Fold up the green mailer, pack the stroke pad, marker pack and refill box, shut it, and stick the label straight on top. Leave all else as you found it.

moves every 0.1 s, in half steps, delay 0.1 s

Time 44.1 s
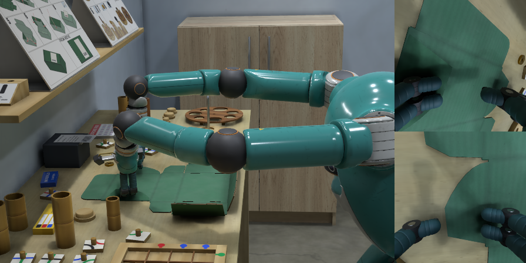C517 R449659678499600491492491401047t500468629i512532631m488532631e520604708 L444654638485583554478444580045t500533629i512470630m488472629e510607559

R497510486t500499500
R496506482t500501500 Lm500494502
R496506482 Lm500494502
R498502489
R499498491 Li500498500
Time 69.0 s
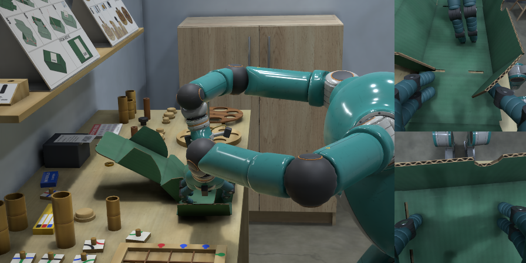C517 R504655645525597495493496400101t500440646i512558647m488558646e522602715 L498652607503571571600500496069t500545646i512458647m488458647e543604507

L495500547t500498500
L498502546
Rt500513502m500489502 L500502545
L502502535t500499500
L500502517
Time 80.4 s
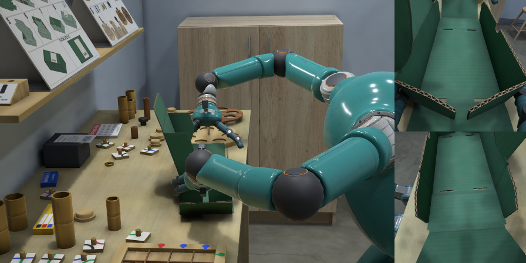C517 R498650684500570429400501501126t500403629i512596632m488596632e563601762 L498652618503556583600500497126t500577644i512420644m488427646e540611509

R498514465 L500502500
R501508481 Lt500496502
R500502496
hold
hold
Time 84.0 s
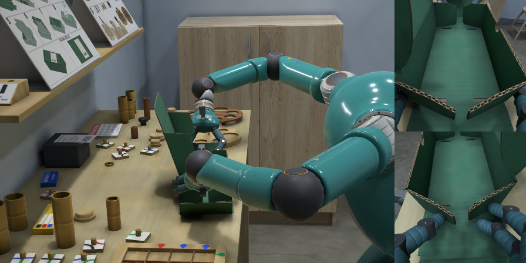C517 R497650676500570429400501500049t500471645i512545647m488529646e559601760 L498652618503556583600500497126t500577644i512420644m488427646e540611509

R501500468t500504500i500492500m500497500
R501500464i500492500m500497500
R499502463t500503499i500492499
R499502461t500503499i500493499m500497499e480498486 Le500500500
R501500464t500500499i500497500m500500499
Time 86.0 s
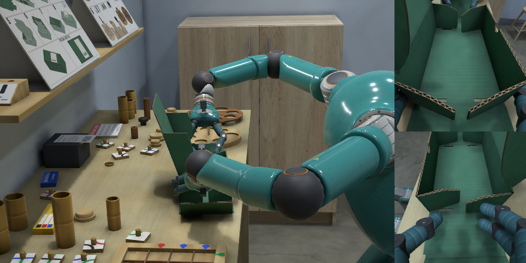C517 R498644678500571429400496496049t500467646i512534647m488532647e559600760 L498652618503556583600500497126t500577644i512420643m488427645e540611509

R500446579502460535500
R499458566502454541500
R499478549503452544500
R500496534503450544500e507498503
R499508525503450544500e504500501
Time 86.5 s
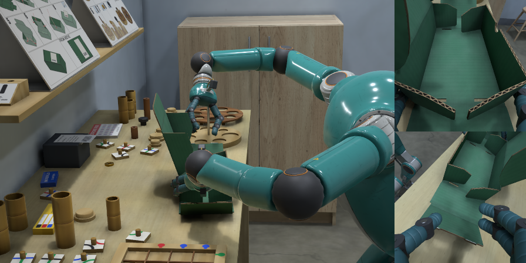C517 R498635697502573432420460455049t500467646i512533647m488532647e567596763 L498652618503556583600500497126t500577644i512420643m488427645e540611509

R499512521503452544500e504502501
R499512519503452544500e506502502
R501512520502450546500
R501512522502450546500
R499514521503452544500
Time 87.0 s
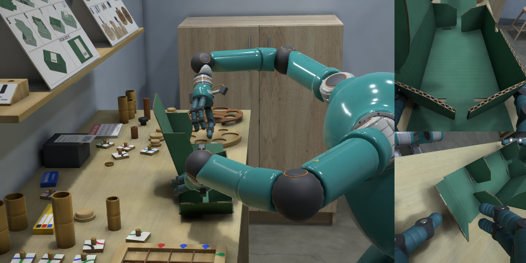C517 R498638703501575434471437428049t500466646i512533647m488532647e569597764 L498652618503556583600500497126t500577644i512420643m488427645e540612509

R499512519504454542500
R500506511502472524500
R500502504501490509500
hold
hold
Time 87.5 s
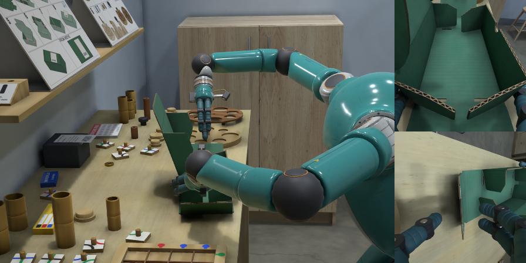C517 R498640706500576436500436424049t500466646i512533647m488532647e569598765 L498652618503556583600500497126t500577644i512420643m488427645e540612509

R495518485498500499500t500504500i500496500m500495500
R491534471496498500500t500505500i500495500
R493540467494496500500t500505500i500495500m500495500
R494536470t500506500i500495500m500495500
R496532471t500505500i500495500m500495500
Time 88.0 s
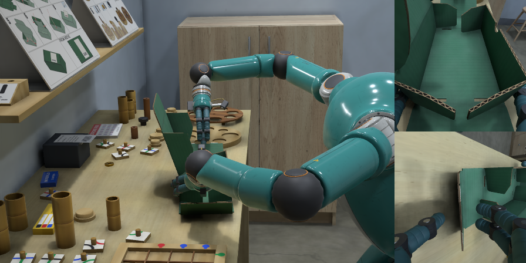C517 R496646700501574433502433426040t500471646i512529647m488528647e567601764 L498652618503556583600500497126t500577644i512420643m488427645e540612509

R499526474t500504499i500497499m500497499
R501514485t500509497i500492498m500492498
R502504494t500501500i500498500m500499500
R500500500
hold
Rt500503500i500497500m500497500
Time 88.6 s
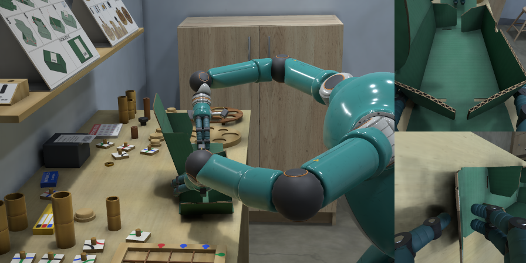C517 R496651696501574433501433426030t500476645i512523647m488523647e565604763 L498652618503556583600500497126t500577644i512420643m488427645e540612509

Rt500505500i500495500m500495500
hold
Rt500504500i500495500m500496500
Rt500504500i500495500m500495500
Rt500505500i500495500
Ri500495500m500495500
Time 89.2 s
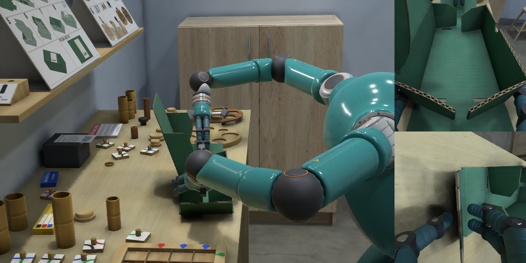C517 R496651696501574433501433426016t500483645i512516647m488516646e565604763 L498652618503556583600500497126t500577644i512420643m488427645e540612509

Rt500504500i500495500m500495500
Rt500504500i500495500m500495500
Rt500504500i500495500m500495500
Rt500504500i500495500m500495500
Rt500504500i500495500m500495500
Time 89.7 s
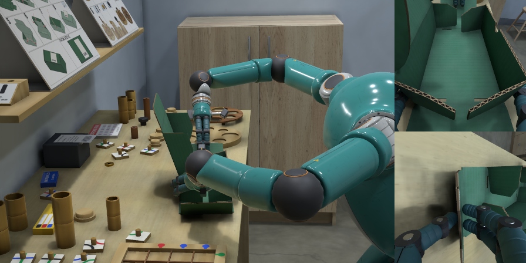C517 R496651696501574433501433426004t500489645i512510647m488510647e565604763 L498652618503556583600500497126t500577644i512420643m488427645e540612509

Rt500505500i500495500m500495500
Rt500508496i500494497m500494497
R499500497t500517490i500487493m500487493
R499498497t500524485i500482489m500482489
R501496498504500500500t500523486
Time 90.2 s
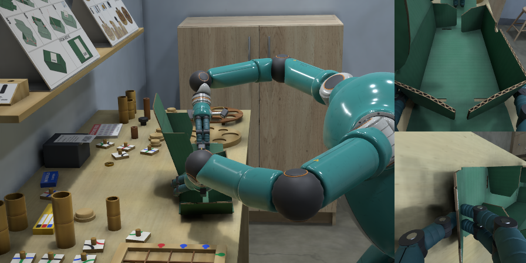C517 R496651695501574433501433426000t500492645i512507646m488507646e565604763 L498652618503556583600500497126t500577644i512420643m488427645e540612509

R501494498506500500500i500482491m500482491
R499492497508500501500
R500486494513500500500
R502480490519498501500
R499472485525498501500e478478485
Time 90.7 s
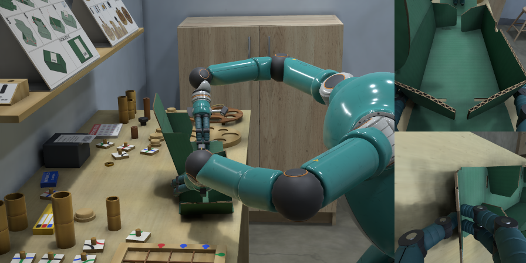C517 R496648694501580440502440420000t500492644i512506646m488506646e562602762 L498652618503556583600500497126t500577644i512420643m488427645e540612509

R499468480530500500500
R499464474534500500500
R501464468536500501500
R500462460538500501500
R500464455538500501500
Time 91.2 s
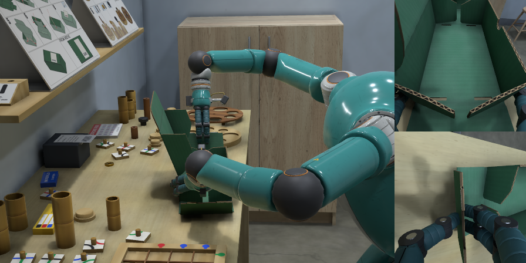C517 R496639688501594466502466406000t500493644i512507646m488507646e551596754 L498652618502556583600500497126t500578644i512418642m488427645e540611509

R501466447535500502500
R501472441532500501500t500521489i500480490m500480490e439472435
R500478436527500502500e443470430
R501486434522500499500
R502494437515500499500t500519489i500478488m500478488
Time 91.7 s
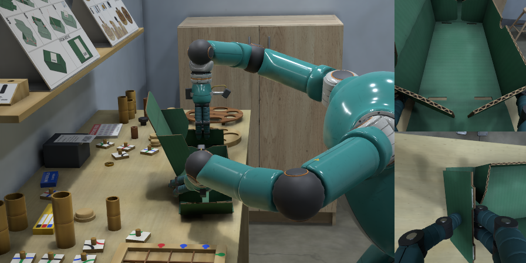C517 R497632674500600497502497400000t500494643i512508647m488508647e535589736 L498652617502556583600500497126t500578644i512418642m488426645e540612509

R501500445511500500500
R500502466
R500502487
hold
hold
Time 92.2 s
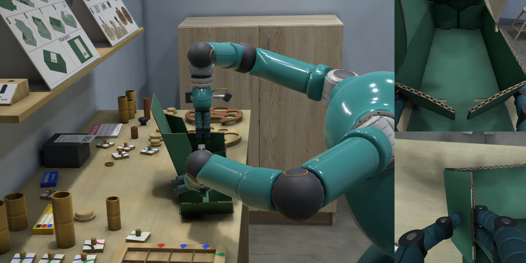C517 R497631665500600504502504400000t500494643i512508647m488508647e530588728 L498652618503556583600500497126t500578644i512419643m488427645e540611509

hold
R500500500t500510496i500489495m500489495
R500498500t500500501i500499500m500499500
R500496500t500498500i500501500m500501500
R499488502497500501500t500498500i500503500m500503500
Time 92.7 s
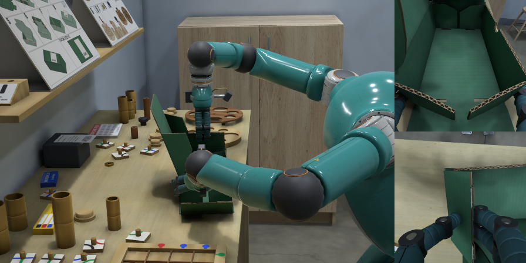C517 R497631665500600504502504400000t500493644i512509648m488509648e530588728 L498652618503556583600500497126t500578644i512419643m488427645e540612509

R499470519485500501500t500497499i500503499m500503499
R499454542470500500500t500492500i500509499m500509499
R500460568458500497500t500483500i500513499m500513499
R498476585449500498500t500484501e584522602
R499504596446500497500t500492501m500507500e595532599
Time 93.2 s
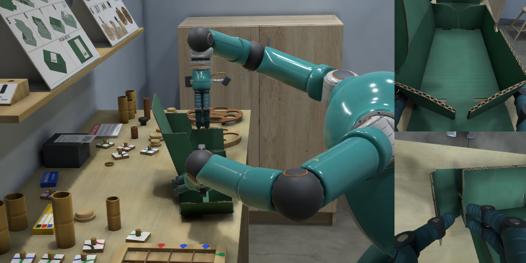C517 R496622678501596474502474404026t500477644i512520647m488521647e543590746 L498652618503556583600500497126t500578644i512419643m488427645e540612509

R499530596446498497500i500503500e601538589
R499558577451500499500
R498570551460500500500
R499550525477500500500
hold
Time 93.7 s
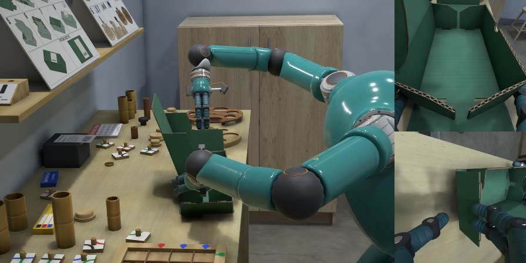C517 R496634695501579438502438421030t500476645i512523647m488523647e563599762 L498652618503556583600500497126t500578644i512419643m488427645e540611509

R500500500
hold
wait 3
R501502498
hold
hold
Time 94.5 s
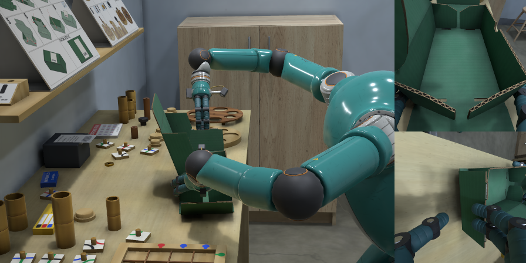C517 R496635695501579438502438421030t500476645i512523647m488523647e563599762 L498652618503556583600500497126t500577644i512419643m488427645e540611509

hold
R501518498496500499500
R500536496492498499500
R498542495489498500500
R496538492491500501500
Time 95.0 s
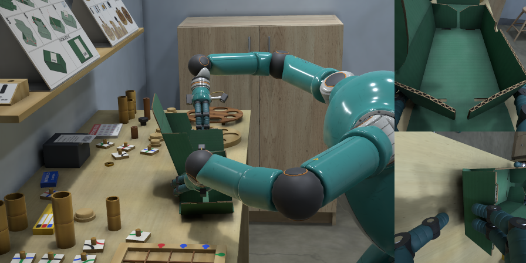C517 R496641694502576435502434424030t500476645i512523647m488523647e563602762 L498652618503556583600500497126t500577644i512419643m488427645e540611509

R500520472492500499500
R502500449492500499500e487504495
R502488443491500501500
R502486443489500500500
R501490445487500500500
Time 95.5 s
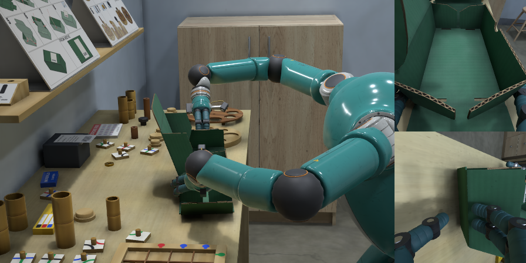C517 R496641682502570428502428430030t500476645i512523647m488523647e560604761 L498652618503556583600500497126t500577644i512419643m488427645e540612509

R502500443487500500500
R503512446484500498500
R502520449484500498500m500501500
R502520467504500500500m500502501
R502516477527498502500e471480481
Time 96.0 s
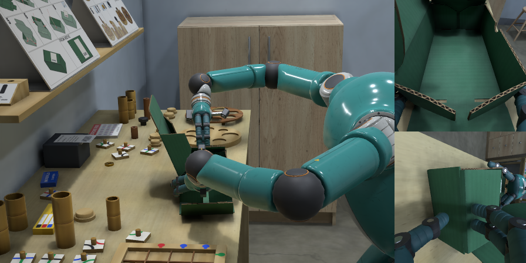C517 R496642669502563422501422437030t500476645i512523646m488523646e556608759 L498652617503556583600500497126t500578644i512419643m488427645e540612509

R500514487536498501500
R500516494532500499500
R501522498522502499500
R500526500
R500530504496500500500i500498500m500498500
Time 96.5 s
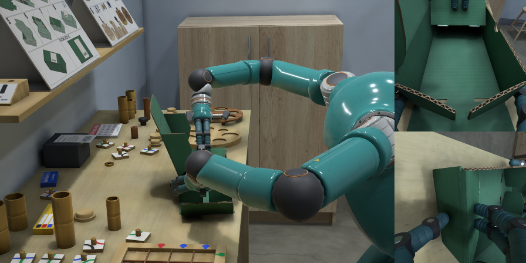C517 R497646667502578438502437422032t500476645i512525647m488526647e551605755 L498652618503556583600500497126t500578644i512419643m488427645e540612509

R500528506487500500500i500497500
R500518506489500500500m500497500
Rm500496499
Ri500495499
Rm500495499
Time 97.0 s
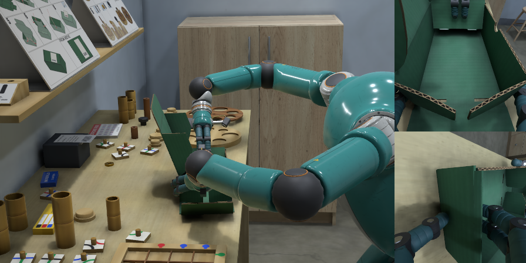C517 R497650668502574432502432426033t500476645i512525647m488525647e552607756 L498652618503556583600500497126t500578644i512419643m488427645e540612509

Ri500496499m500496499
R499498504509500499500t500510497i500491497m500490497
R500494506517500500500t500520493i500483495m500483495
R500494504519500501500t500526489i500478492m500478492
R499494502519500501500t500521490
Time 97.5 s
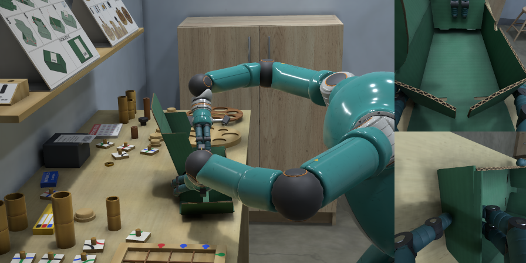C517 R497649668502580440502440420020t500483643i512520646m488520646e550605755 L498652618503556583600500497126t500577644i512420643m488427646e540612509

R497494501515500501500t500521491i500480493m500480493
R499496502511500500500
hold
R500500500504500501500
R499502497515500501500
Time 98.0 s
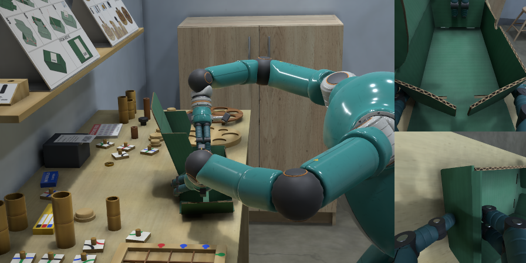C517 R496649669502585447502447415014t500485643i512516645m488517645e548603753 L498652618503556583600500497126t500577644i512420643m488427646e540612509

R500502496528500500500e473476475
R500502496534500500500t500520490i500483493m500483493
R500502496533500502500
R500504496535500502500
R500502496536500501500
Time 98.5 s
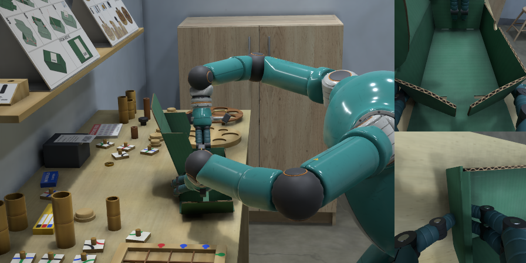C517 R496650668501597475503475403009t500486643i512513644m488513644e539598744 L498652618503556583600500497126t500577645i512420643m488427646e540611509

R500504496536500501500 L500500500
R500504496533500502500t500520490i500488496m500487495
R501504498521500501500
Rt500521490i500490497m500489497
hold
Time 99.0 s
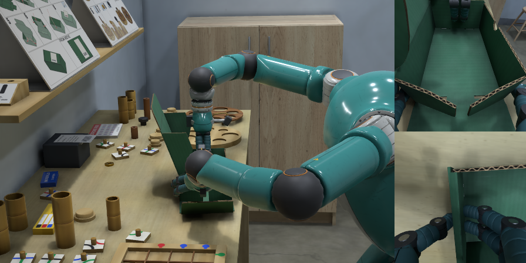C517 R496650668500600498503498400006t500487643i512510643m488510643e533595735 L498652618503556583600500497126t500577645i512420643m488427646e540611509

hold
Rt500521489i500489497m500488496
Lt500495502i500502501m500507502
R501504498 Lt500489504i500508503m500514504
L500496496t500479506i500517506m500523505
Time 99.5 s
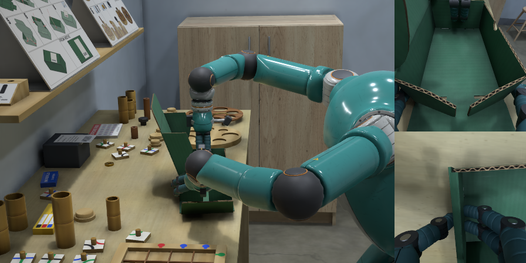C517 R496650668500600498503498400006t500488643i512510644m488510644e533595735 L498652618503556583600500497126t500576645i512422644m488428646e540611509

L503482475500496500500t500470507i500523507m500530506
L506466455502490501500m500530505
L509452446502488501500t500469505i500518505m500531504
L520442452503490499500t500477500i500511503m500515500
L535430470t500485497i500510502m500507498
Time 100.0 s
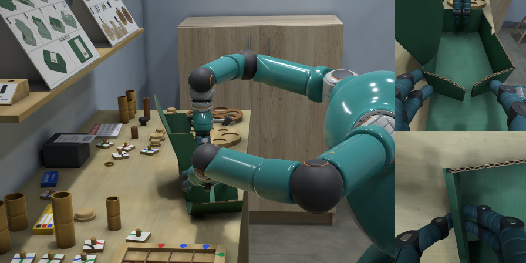C517 R496650668500600498503498400005t500488643i512509644m488511644e532595735 L500644609497555583600500503080t500548651i512443651m488457651e548606504

L551424489t500487497i500510501m500505498
L554448505t500523496i500488495m500486497
L530482507t500520496i500493494
L507498503t500518497i500494495m500485498
Li500502498
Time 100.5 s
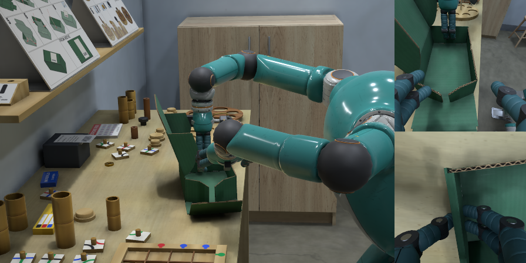C517 R497650668500600498503498400005t500488643i512510644m488511644e532595735 L510631607496555583600500505092t500555646i512443647m488448648e558595499

R500500500500500500500
Li500501500
Rt500522488i500489496m500486495
hold
hold
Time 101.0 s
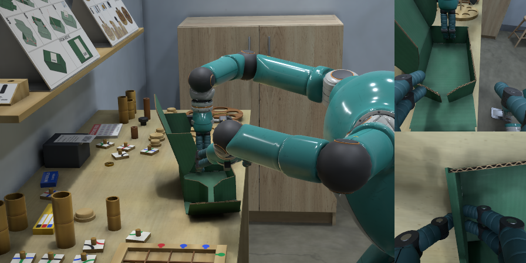C517 R496650668500600498503498400005t500489643i512510644m488511644e533595735 L510631607497555584600500504093t500556646i512445647m488445647e558595499

L529494509
L558488522
L571486539501498503500
L566490557504498501500
L540500577506498500500
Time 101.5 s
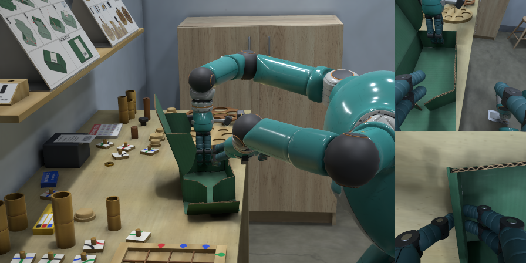C517 R497650668500600498503498400005t500489643i512510644m488511644e533595735 L522629613495554584600500505093t500556646i512445647m488445647e561592499

L508506593508496501500
L492506602511494500500e390548560
L488506602511494500500e396542574
L486506601508494501500e401546583
L487510598508494501500e413554585
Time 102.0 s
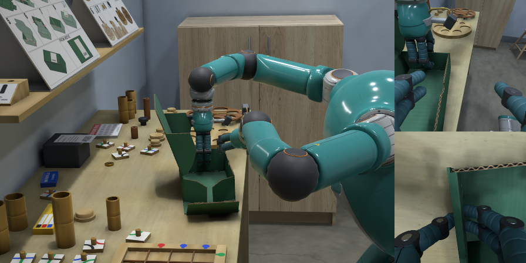C517 R496650668500600498503498400005t500489643i512510644m488511644e533594735 L524630642493547588600500508093t500556646i512445647m488445647e533605516

L489516588506496500500
L490520578504498501500
L492528567502498501500
L496530558
L498518533
